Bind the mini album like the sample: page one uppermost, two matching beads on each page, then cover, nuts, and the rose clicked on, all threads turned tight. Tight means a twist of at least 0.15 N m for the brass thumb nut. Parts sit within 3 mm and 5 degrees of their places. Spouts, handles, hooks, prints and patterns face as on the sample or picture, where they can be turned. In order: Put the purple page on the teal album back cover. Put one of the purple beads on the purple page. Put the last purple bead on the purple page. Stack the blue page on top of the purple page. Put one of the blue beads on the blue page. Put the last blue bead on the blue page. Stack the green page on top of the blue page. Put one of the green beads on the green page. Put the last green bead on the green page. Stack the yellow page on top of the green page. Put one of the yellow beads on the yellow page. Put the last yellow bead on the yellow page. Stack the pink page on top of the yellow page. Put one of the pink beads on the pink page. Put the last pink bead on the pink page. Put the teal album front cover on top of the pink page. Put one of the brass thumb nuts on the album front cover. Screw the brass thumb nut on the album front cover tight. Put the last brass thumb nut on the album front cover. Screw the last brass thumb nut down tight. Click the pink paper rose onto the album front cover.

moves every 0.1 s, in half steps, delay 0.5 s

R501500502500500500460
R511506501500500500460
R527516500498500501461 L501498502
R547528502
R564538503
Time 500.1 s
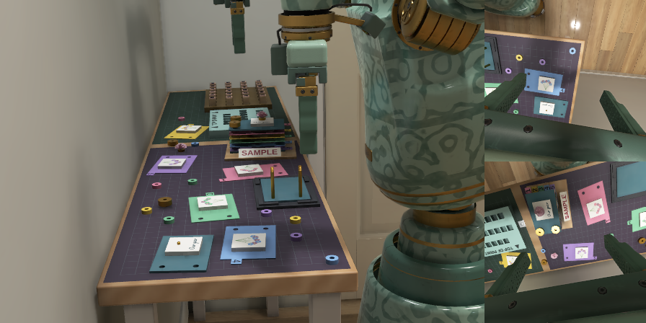C517 R497544579500600500505500400110e504492652 L521559460500600501490501400110e588481447

R562538502
R548530501
R530516501
R514506501
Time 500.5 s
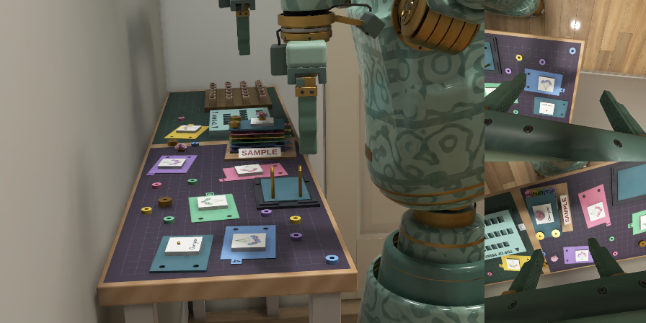C517 R502548580499600500505500400066e504493653 L521559460500600501491501400110e588480447

hold
hold
hold
hold
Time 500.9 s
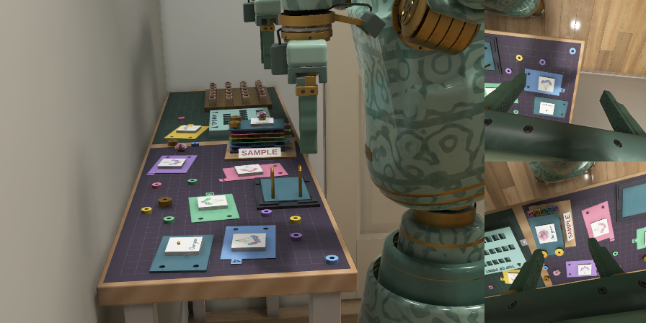C517 R513554580499600500505500400066e502497652 L521559460500600501491501400110e588480447

R502500499499500498500
R506500495496500495500
R511500491492502494500e502500506
R512502487491504492500e502498506
R517502483489504491500e501500504
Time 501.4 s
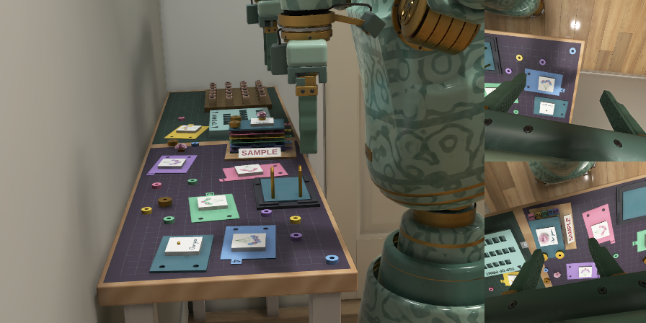C517 R513554580499600500505500400066e502497652 L521559460500600501491501400110e588480447

R523500478484504488500e501506507
R527498474481506484500e502504509
R530496471479508481500e505502515
R534492466476512478500e503506516
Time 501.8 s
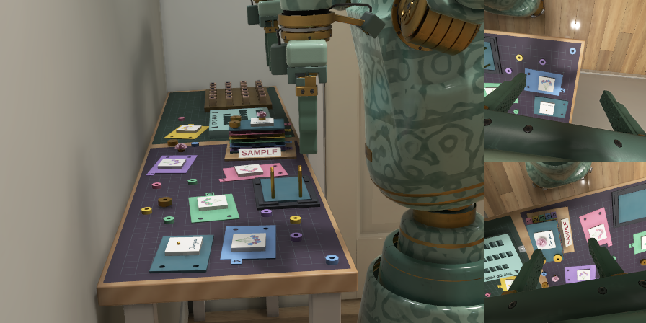C517 R515555578503600495503495400066e502497653 L521559460500600501490501400110e588481447

R535488461473514475500e503510513
R536480456471516472500e500508516
R536474453468520467500e503508519
R536466450466524464500e503508519
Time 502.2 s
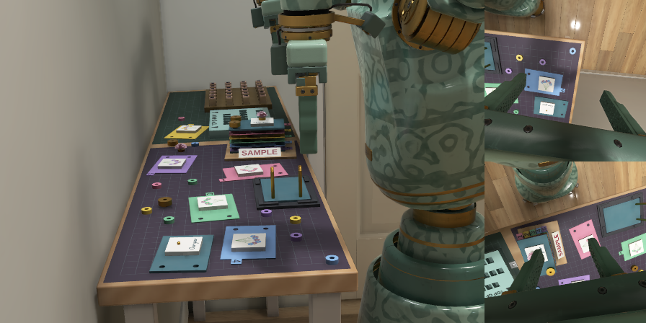C517 R520555573513597482498482402066e503498655 L521559460500600501491501400110e588480447

R531456447466528461500e503510519 L500500500
R522446446465532456500e504510523
R515436447462538453500e507510523
R502428448461542449500e507512526
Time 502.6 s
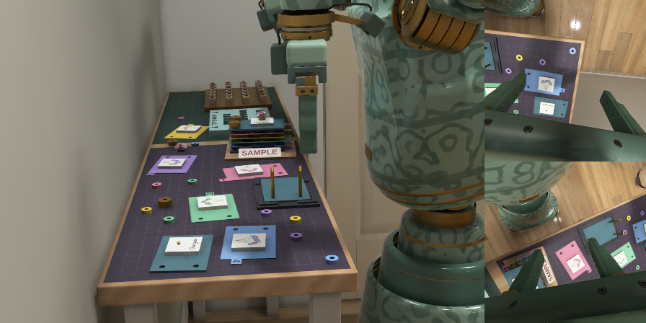C517 R527551564529587461481465408066e503499658 L521559460500600501491501400110e588480447

R485420452463546445500e506516522
R467416459465550438500e505520524
R451412465465556429500e507516523
R429412477467560423500
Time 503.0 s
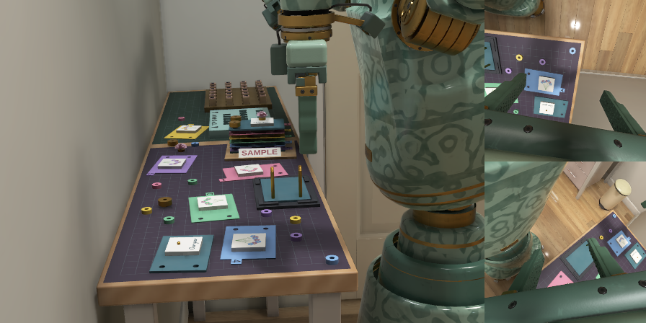C517 R532541552539564434449455427066e504500662 L521559460500600501491501400110e588481447

R409416489468564411500
R392428504469566400500
R385448520471564393500e507522523
R384468534471562390500
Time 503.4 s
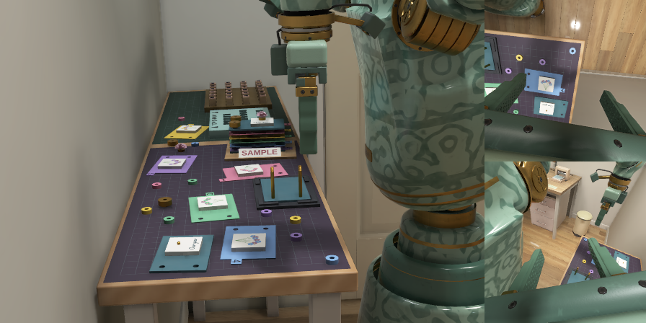C517 R527523543530527409411473462066e506503666 L521559460500600501490501400110e588481447

R386492546471558387500
R396516554472556389500
R408538562474556390500
R423556570475558392500
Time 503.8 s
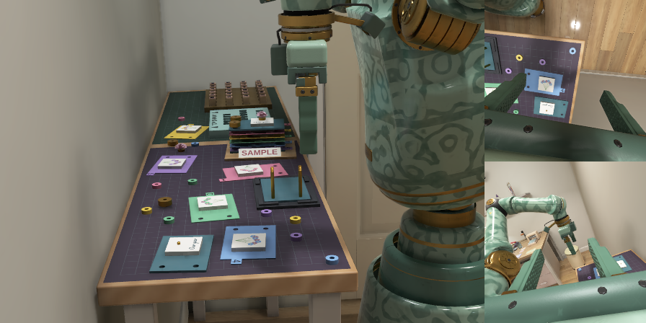C517 R506509543493498400407537506066e507506671 L521559460500600501491501400110e588480447

R440568574476558396500e506518516
R459578575479556402500e506520513
R477586578482556407500e507518515
R497588579486556411500e509512513
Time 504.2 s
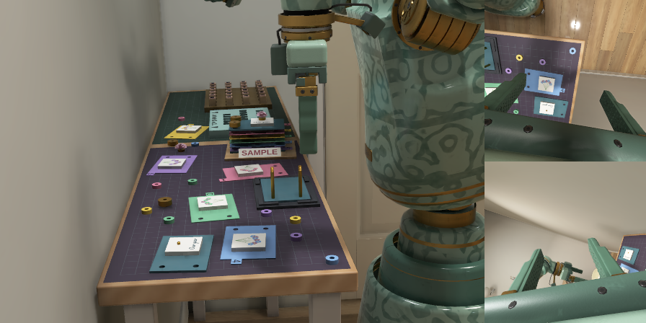C517 R483511554452503412470593520066e509511675 L521559460500600501490501400110e588480447

R516586576490554416500e508514512
R530582574496554422500e505516512
R542576572498550428500e508512509
R552566569502548435500e508510512
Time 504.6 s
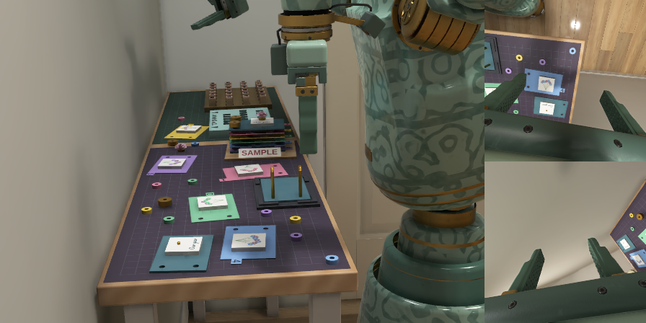C517 R473527569433534434544590502066e511515678 L521559460500600501491501400110e588480447

R558554566506544439500e508508509
R561546561508540445500e507510508
R561538558511538451500e505508506
R560528554513534457500e504508507
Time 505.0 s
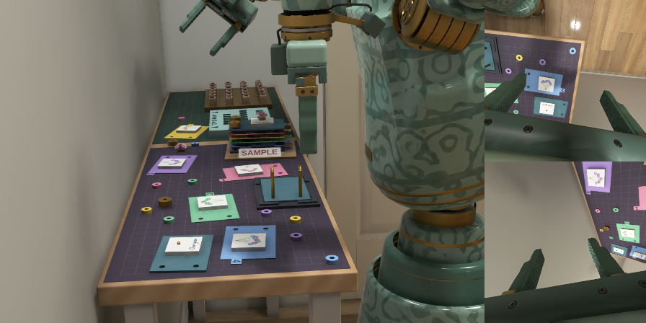C517 R479544585442568456581552473066e513518681 L521559460500600501491501400110e588480447

R557522551513530460500e505508506
R553516546512526465500e507508508
R550510542512522471500e507506508
R546506537513518475500e504506505
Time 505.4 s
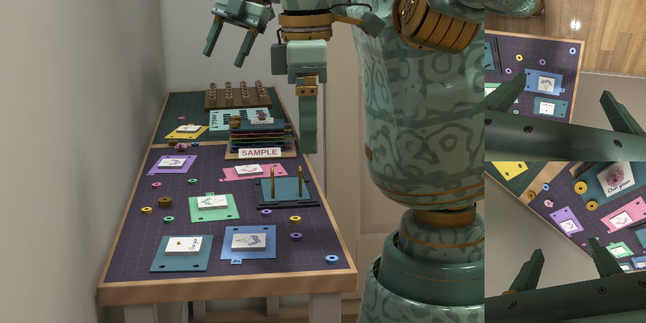C517 R490554598462589474584521450066e515520684 L521559460500600501491501400110e588480447

R540504531512516477500e503504503
R534502526510514481500e503504503
R528500523508510485500e504504505
R523500520508508488500e503502503
